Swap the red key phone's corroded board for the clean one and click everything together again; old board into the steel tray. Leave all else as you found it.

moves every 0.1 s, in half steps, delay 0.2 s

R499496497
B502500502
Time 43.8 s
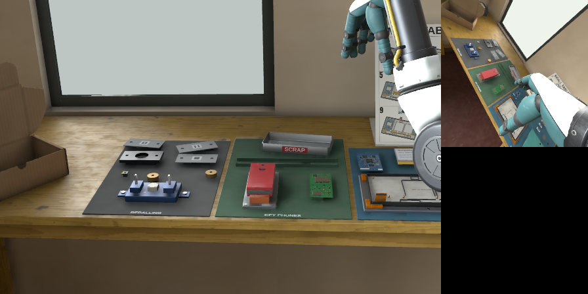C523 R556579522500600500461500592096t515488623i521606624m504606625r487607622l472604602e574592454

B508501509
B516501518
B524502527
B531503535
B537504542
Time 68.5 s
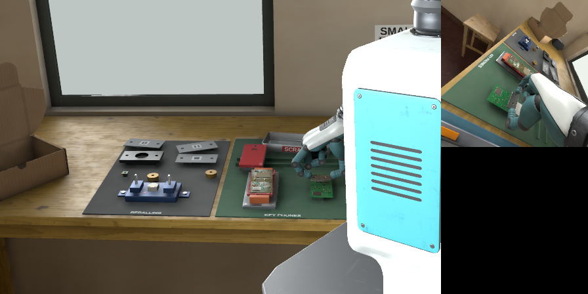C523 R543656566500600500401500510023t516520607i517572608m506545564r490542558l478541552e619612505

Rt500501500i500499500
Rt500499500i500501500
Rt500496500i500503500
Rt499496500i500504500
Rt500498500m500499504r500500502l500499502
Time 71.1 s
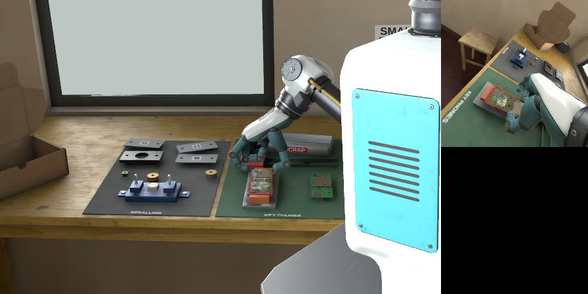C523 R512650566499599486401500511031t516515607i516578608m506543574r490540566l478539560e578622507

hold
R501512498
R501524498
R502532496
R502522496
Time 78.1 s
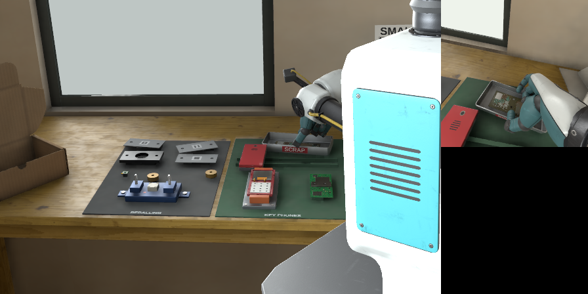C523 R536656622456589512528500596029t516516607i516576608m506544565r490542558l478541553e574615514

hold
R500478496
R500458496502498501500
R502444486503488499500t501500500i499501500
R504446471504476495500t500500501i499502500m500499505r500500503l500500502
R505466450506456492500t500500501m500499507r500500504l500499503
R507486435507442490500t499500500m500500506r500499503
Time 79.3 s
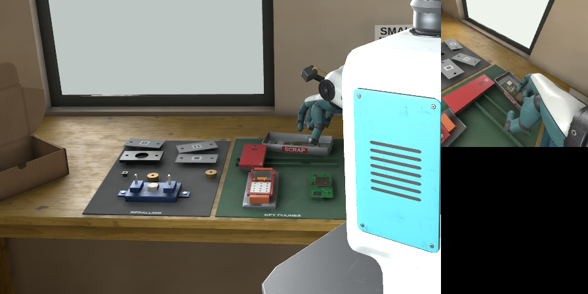C523 R539648603464593496471493595031t516515607i516579608m506543574r490541563l478540557e599617510

R507504422508432488500
R506504424507432490500r500499501l500499501
R507504422507432490500r500499501
R506504424508430488500
R506504424508432488500
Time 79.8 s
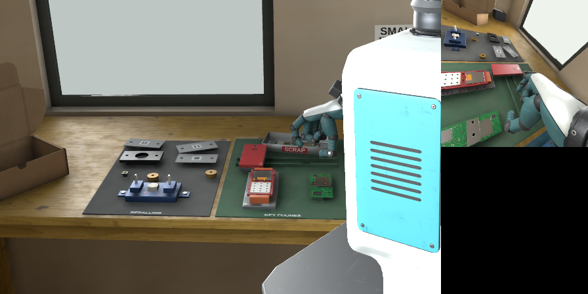C523 R541650587477596487428493569031t516515607i516579608m506543574r490541565l478539559e611613509

R505502425507434490500r500500501
R506502428507438490500
R506502443506450492500
R504500458505464494500
R501498478502482496500
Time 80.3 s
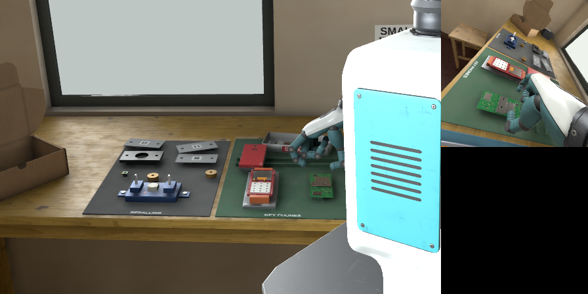C523 R543652568496599486402498519031t516515607i516579608m506543574r490540566l478539559e616609509

R500498489
hold
hold
R501496498500500500500
hold
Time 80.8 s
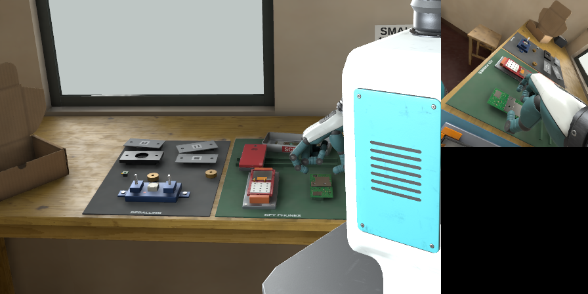C523 R543652566498599486401500511031t516515607i516579608m506543574r490540566l478539559e616610509

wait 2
R499516497
R498534499
R499542497
R498532499
R499518497
hold
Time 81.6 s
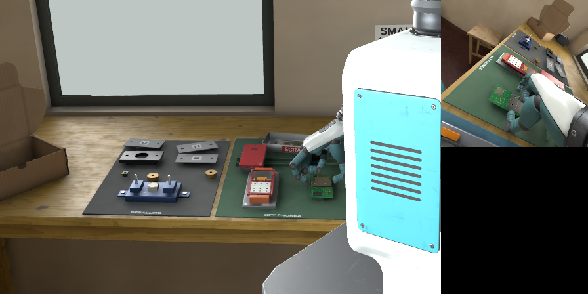C523 R543659566498599486401500511031t516515607i516579608m506543574r490540566l478539559e614613507

hold
Rt500504499i500495500
Rt501505499i501495500
R501496498i501495500
Rt500501500i500499500
Rt500502500i500497499m500500499r500500499l501500499
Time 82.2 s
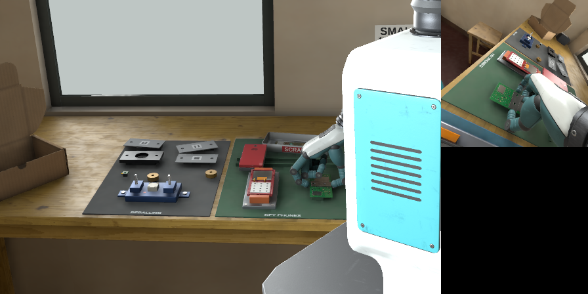C523 R543660566498599486401500511027t516518607i516575608m506543574r490540566l478539559e613614506

Rt499503499i500496498m500500497r500500497l501501497
Rt500504499
Rm500500497r500500497l501500497
Rm500500497r500500497l500500498
Rm500500497l500500498
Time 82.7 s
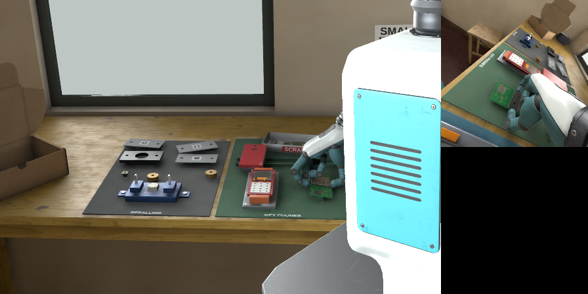C523 R543660566498599486401500511025t516519607i516574607m506544571r490540563l479540556e613614507

Rm500500497r500500497l500501498
hold
R499488497m500500497r500501498l500501498
R499474497
R490456498
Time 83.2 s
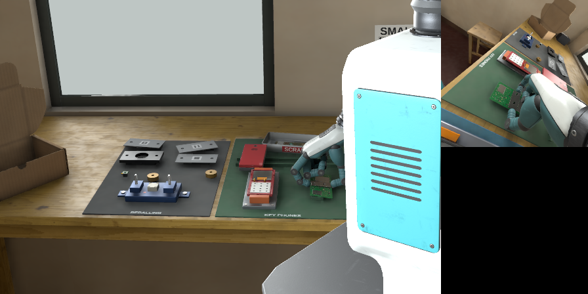C523 R543660566498599486401500511025t516519607i516574607m506544567r490540560l478541553e613614507

R473442497i500496500m500501499r500501499
R444448499
R409468498
R387488497
R379496496500502500500
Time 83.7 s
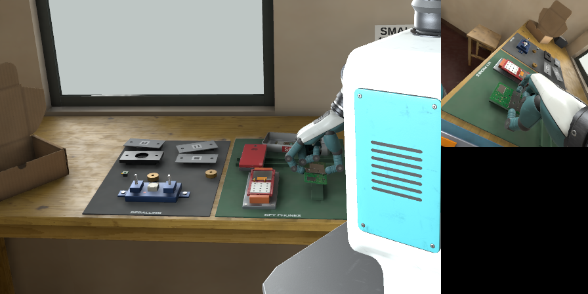C523 R537650566498599486401500511025t516519607i516574608m506545564r490542558l478541552e605616509

R399500496
R428510498
R461512498
hold
hold
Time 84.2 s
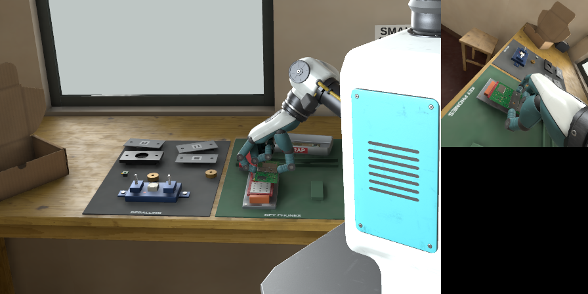C523 R514651566498599486401500511025t516519607i516574608m506545564r490542558l478541552e581622507

hold
R499498497
hold
hold
hold
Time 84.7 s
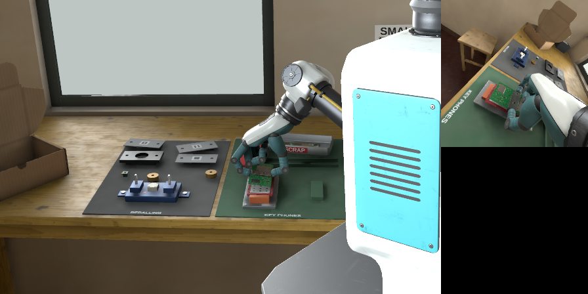C523 R512652566498599486401500512025t516519607i516574608m506545564r490542558l478541552e579623507

R502502496503498499500
R502508496504498500500
R502512496
R500510496503500499500
R500508496
R499506497
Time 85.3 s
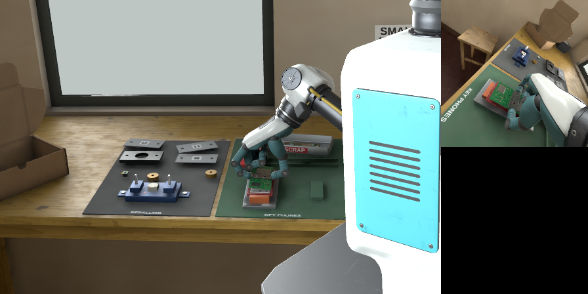C523 R512654566498599488401500511025t516519607i516574608m506545564r490542558l478541552e579623506

hold
hold
hold
Rt499502500i500498500
Rt499500500i500499500
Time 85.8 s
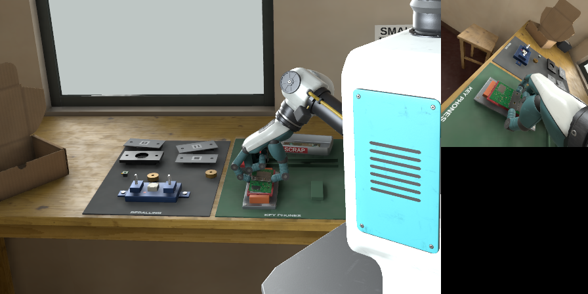C523 R512656566499599488401500511025t517519606i516574608m506545564r490542558l478541552e578624505

Rt499498501i500502500
Rt499496502i499504500
Ri500503500
hold
Rt500497501
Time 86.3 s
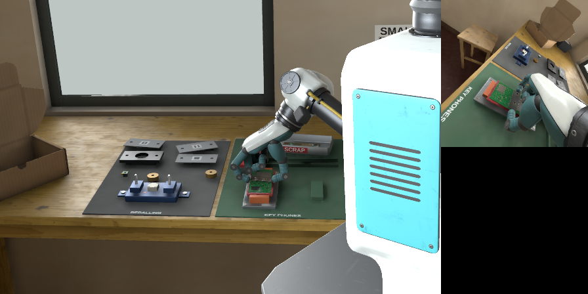C523 R512656566499599488401500511029t516517607i516578608m506545564r490542558l478541552e578624505

R502500496
R502490496t500496502
R502474496
R502458496
R499450497t500501499m500499504r500499503l500500502
R499460497m500499507r500499504l500500503
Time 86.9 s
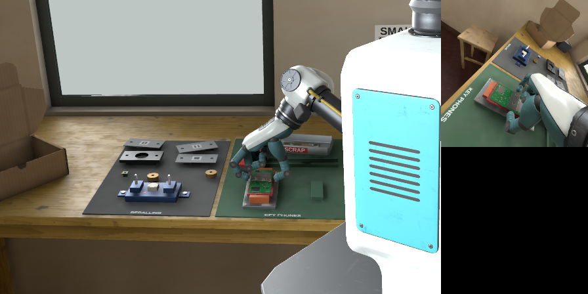C523 R513652566499599488401500511033t516514609i516578608m506545564r490542558l478541552e579623506

Rm500499507r500500504l500499503
R502492496m500500505r500500503l500500503
Rm500500503l501498503
Rr500500502l501498503
Rm500500501r500500502l501499503
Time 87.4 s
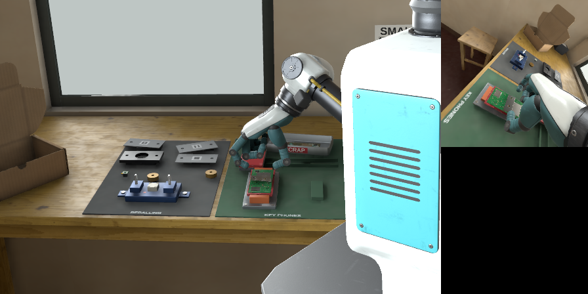C523 R513648566499599488401500511031t516515608i516578608m506543573r490541563l478540557e579622507

hold
Rr500499501
Rr500499501
R499498497502500501500
R499504497506498505500t500502500i500498500m500500499r500500499l500500499
R499512497512494508500t500502499m500500501r500500501l500500499
R501518498516492509500t500502500m500501500r499500500
R499520497516492507500t500501499m500500501r500500501l500500501
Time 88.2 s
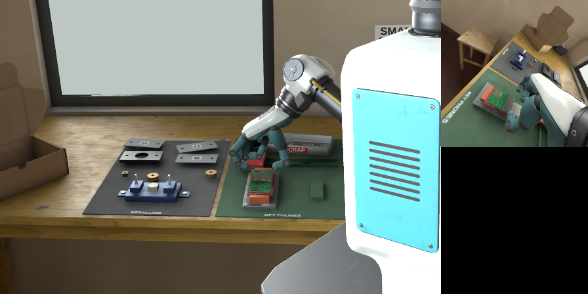C523 R512649566497600492400497509029t516516608i516577608m506543574r490540565l479539559e581623506

R499522497513494506500i500500499
R499518497509496504500
R499512497
hold
hold
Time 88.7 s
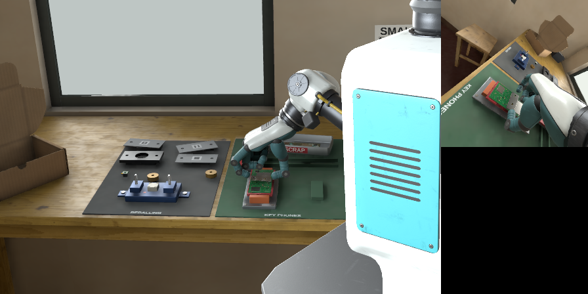C523 R512654566492600501400492504027t516517607i516576607m506543575r490540566l479539560e584625503

Rt501505500i501495501
hold
Ri500495500
Rt500499500i500495500
Rt500501499i500498499m500500499r500500499l500500499
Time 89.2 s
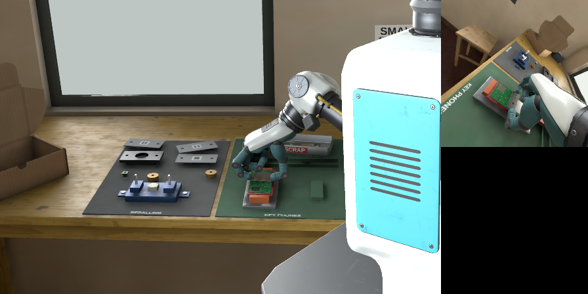C523 R512654566492600501400492504023t516520607i517572608m506543575r490540566l479539560e584625503

Rt500503499i501496498m500500497r500500497l500500497
Rt500504499i500497498l501500497
Rm500500497r500500497
Rm500500497r500500497l501501497
Rm500500497r500500497
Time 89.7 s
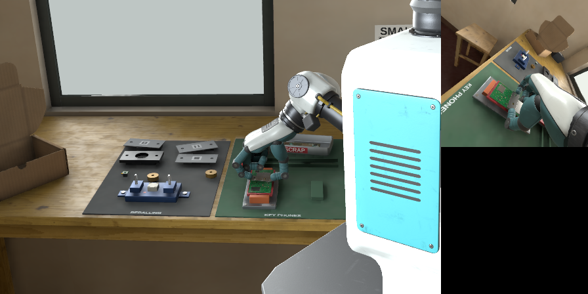C523 R512654566492600501400492504022t516520607i517571607m506543571r490540563l479539557e584625503

R499496497m500500497r500500497l500500498
Rm500500497r500500497l500500498
R501496498500504500500
R501496498499512497500m500500497r500501498l500501499
R503496497499514493500
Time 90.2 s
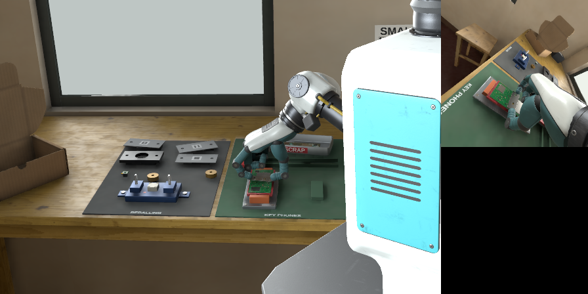C523 R512654566492600501400492505022t517520607i517571607m506544567r491540559l479540553e584626503

R502498496500510491500
R501498498500504491500m500501499r499502499l500501499
R499498497499500493500
R499498497499500493500
hold
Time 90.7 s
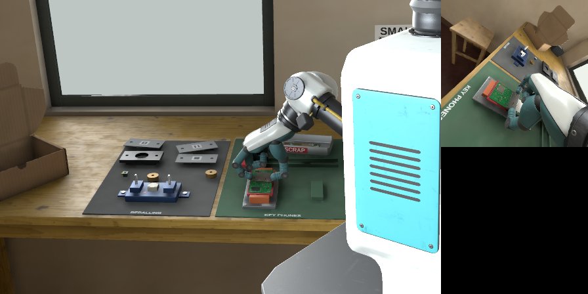C523 R513655566498600500401498512023t516520607i517572607m506544564r490542557l478541552e581626502

hold
hold
R502498496501498498500
R502500496500498496500t500502499i501497500
Rt500501500i500499500
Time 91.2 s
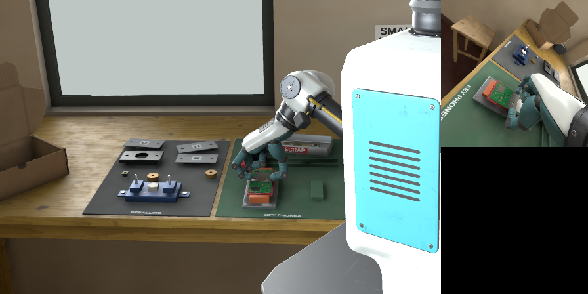C523 R513655566500600500401500512023t516521607i517572607m506544564r490542557l478542552e580626502

R499498497501500498500t500499500i500501500
Rt498496500i499503500
Rt499496500i499504500
Rt500497500
R501494498t501499500i500502500
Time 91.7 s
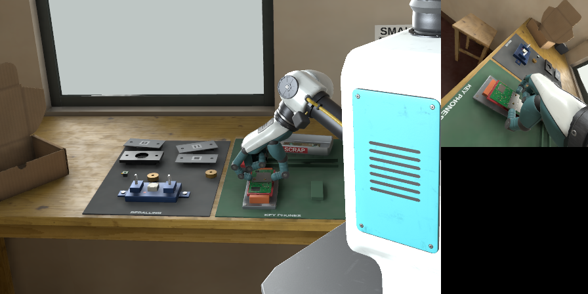C523 R513655566502600500401502511027t515517607i516574607m506544564r490542557l478542552e579626502

R501478498i500501500m500499504r500500502l500499502
R501462498t500501500m500500506r500500504l500498505
R499452497m500500506r500500504
R499456497m500500506r500500503l500500503
R499468497r500498504l501500502
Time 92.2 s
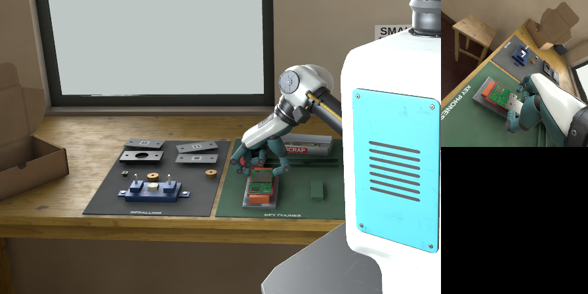C523 R513650566502600500401502511028t516517607i516576607m506544570r490542561l478540556e579625504

Rr500498504
Rm500500501l500500501
Rm500500501l500500501
Rr500500501
hold
Rl501499501
hold
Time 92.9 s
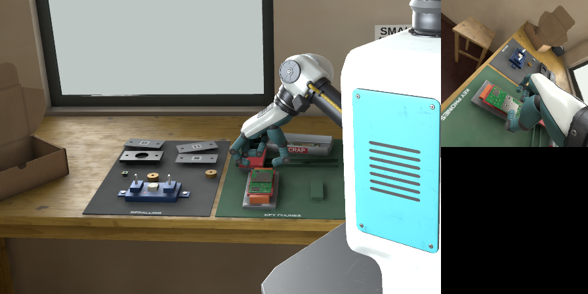C523 R513647566502600500401502511028t516517607i516576607m506544574r490540566l479539560e579624505

hold
Rt501499501i500501503
Rt502495508i499507510
Rt502486515i498518516
Rt499477514i499522512
Rt500477507i501516505
Rt498487501i501509500
Rt498495500i500505500
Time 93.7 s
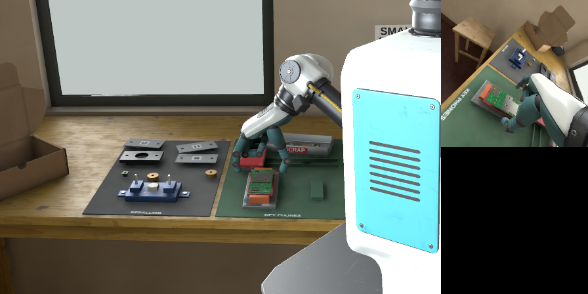C523 R513647566502600500401502511059t517498623i514599624m506544574r490540566l479539560e579624505

Rt498498500
hold
R501496498t500506501i500497501
R500496511504500500500t500513501i500488501
R497496525512500499500t500514501i500488501
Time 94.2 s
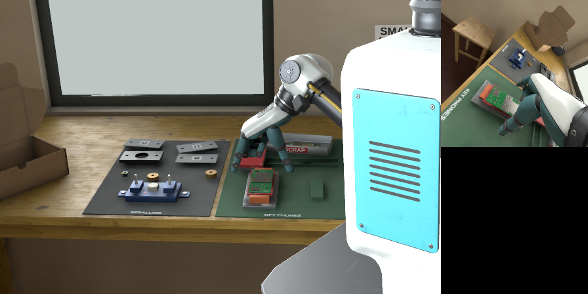C523 R513647566502600500401502511069t515489623i515603624m506544574r490540566l479539560e579624505

R495496540516502498500i500489500
R495496546521502498500i500490500
R495498550521502498500t500503498i500496500
R495498550521500498500i500496500
R493498550521500498500t500505500i500498500
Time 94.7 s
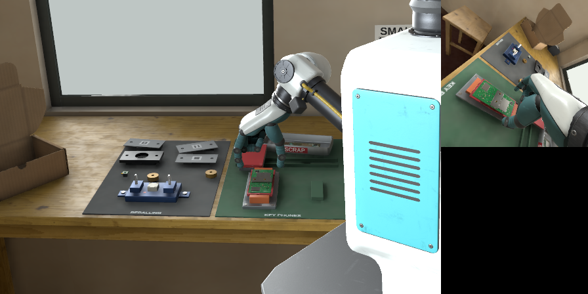C523 R512647576503599512401502512045t515504624i515586626m506544574r490540566l479539560e575623506

R494498548521500498500t500502500i500499500
R493498550521502498500t500507500i500494500m500500498r500500498l500501498
R496496549521502498500t500501500i500499500m500499500r500500499l500501500
R495496550522502499500t500506500i500495500m500500499r500500499l500500499
R496498549522500499500t500499500i500502500m500500501r500500501l500500501
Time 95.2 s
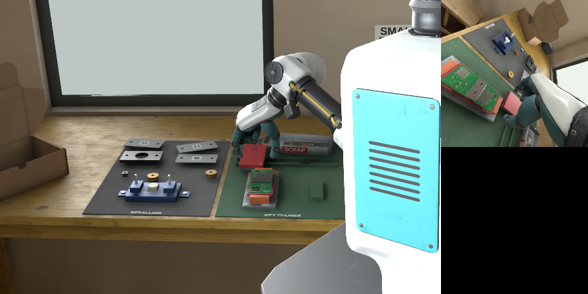C523 R510647589505596527401501513036t515511624i515581626m506543573r490540565l479539559e569620508

R495498546521500498500t500499500
R495498540516500498500
R497496527512502499500
hold
hold
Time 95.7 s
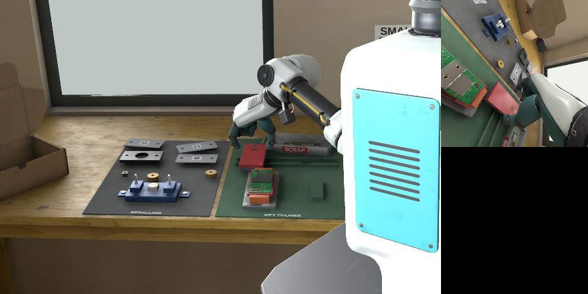C523 R509647600506591540401500513037t515511624i515583626m506543574r490540566l478539559e566618509

hold
hold
R499508497502500501500
R499522497501500503500
R502534496
R502534496501500503500
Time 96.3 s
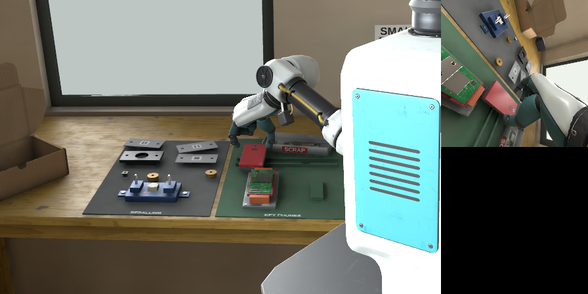C523 R509648601506591542401500514038t515511624i515583626m506543574r490540566l478539559e565617510

R502528496
R500518496
R499506497
R499500497
hold
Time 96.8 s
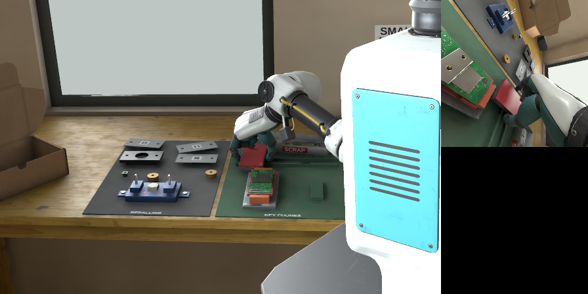C523 R509656600504591542401498514038t515511624i515583626m506543574r490540566l478539559e566619508

Rt500505500i500496500
hold
Rt500505500i500496500
Rt500504500i500495500
Rt501500500i500498500
Rt501506499i501493499m500500499r500500499l501500499
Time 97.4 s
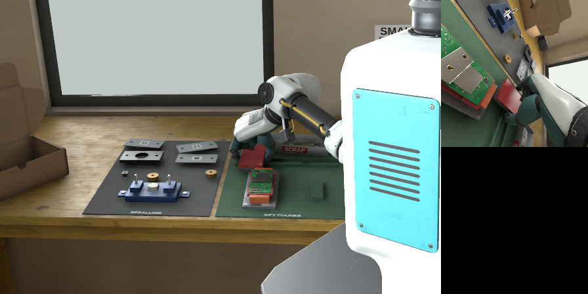C523 R509656600504591542401498514031t515515624i515579626m506543574r490540566l478539559e566619508

Rt501513498i502488498m500500497r500500497l501500497
Rt500516498i501485498
Rm500500497r500500497l501500497
Rt501517497i501484497m500500497r500500497
Rm500500497l500500498
Rm500500497r500500497l500500498
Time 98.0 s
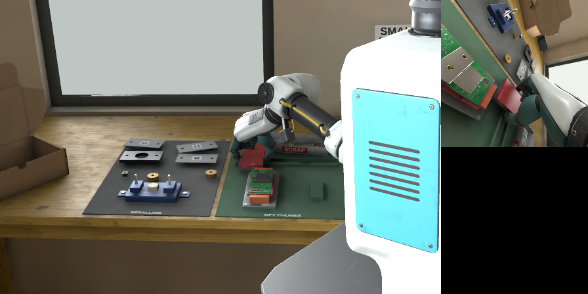C523 R509656600504591542401498514029t515516624i515577626m506544570r490540562l479540556e566619508

hold
Rm500500497r500501497l500501498
R499490497
R500480496m500500497r500501498l500501498
R501462494
R502444486
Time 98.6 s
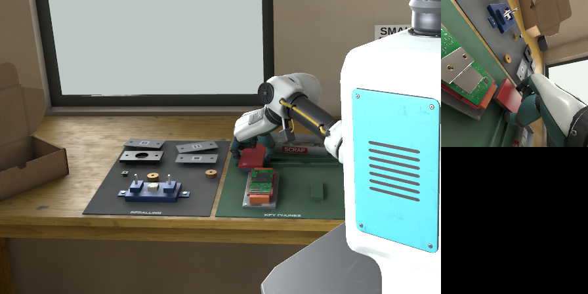C523 R509656600504591542401498514029t515516624i515577625m506544565r490541558l479541552e566619508

R504444462500498500500m500501499r499501499l500501499
R507462426
R508486399500498500500
R510494386499498502500r500502499
R509496388
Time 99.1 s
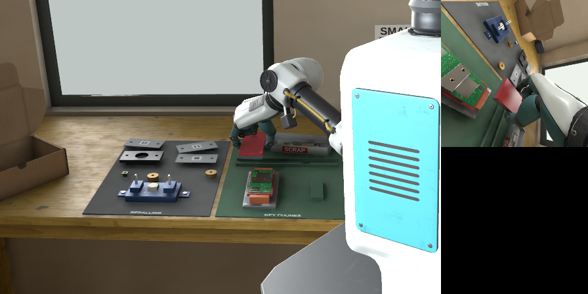C523 R510646592504590543401498513030t515516624i515577625m506545563r490542556l478542551e572625503

R507498391498498499500
R506502408498498499500
R504508434
R502510461500498500500
R499506482
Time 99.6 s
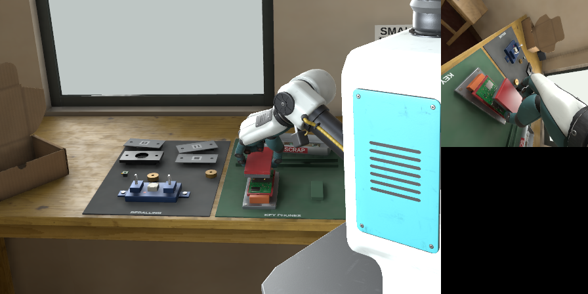C523 R512646568503590543401498512030t515516624i515577625m506545563r490543556l478542551e580635490

R501500494
hold
hold
hold
R499506497497500501500
R501516498496502500500t500516497
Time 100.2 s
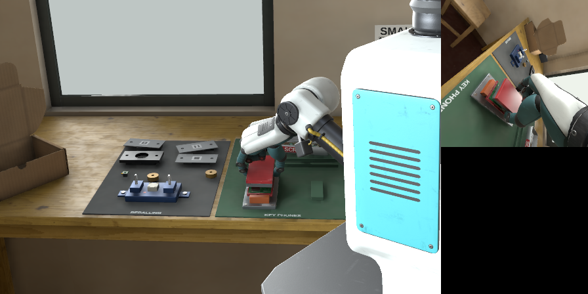C523 R512648565503591542401498511030t515516624i515577625m506545563r490543556l478542551e581636488

R501520498
R501514498t500512498i502488498
R499506497t500504500i500496500
Rt501499500i500501500
Rt501497500i500503500
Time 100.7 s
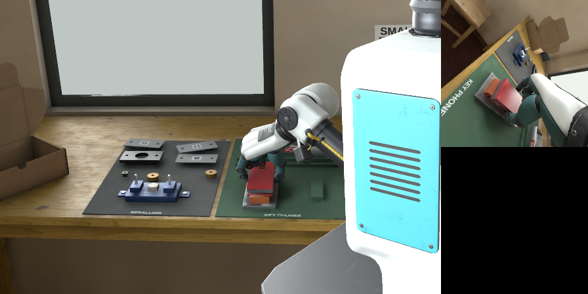C523 R512652565503591540401498512030t515516624i515577625m506545563r490543556l478542551e581636487

Rt501496500i500504500
Rt500497500
Rm500499503r500498502l500499502
Rm500499507r500499504l500499503
Rm500498507r500498507l501498506
Rm500500506l500499504
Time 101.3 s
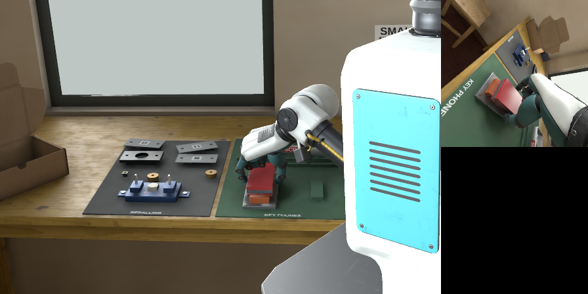C523 R512652565503591540401498512037t515511624i515582626m506544565r490542557l478541552e581636487

Rm500501504r500500504l500500503
Rm500501503r500500502l500500502
Rm500500502r500500502
Rl501500501
R501490498r500500502l501500501
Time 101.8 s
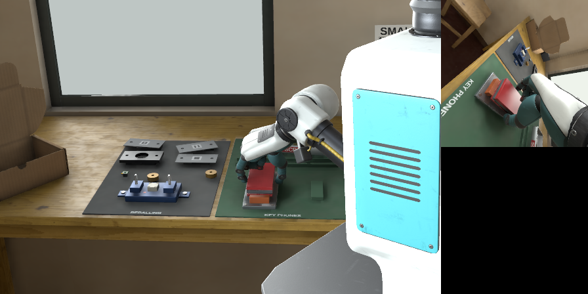C523 R512652565503591540401498512037t515511624i515582626m506544573r490541564l478540558e581636487

R501476498502500501500r500499501
R500464500504498500500
R499460502l500499501
R499468502
hold
hold
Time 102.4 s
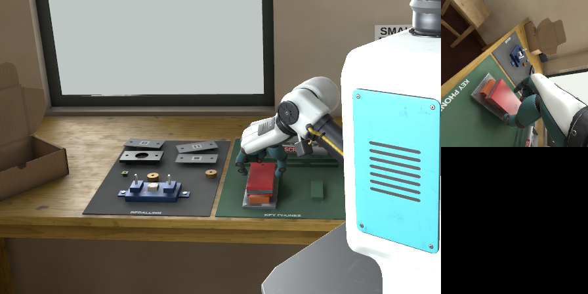C523 R513647565503591542401498511037t515511624i515582626m506543574r490540566l479539559e580635489

hold
Rt500512500i500488500
hold
Rt500511500i500488500
Rt500510500
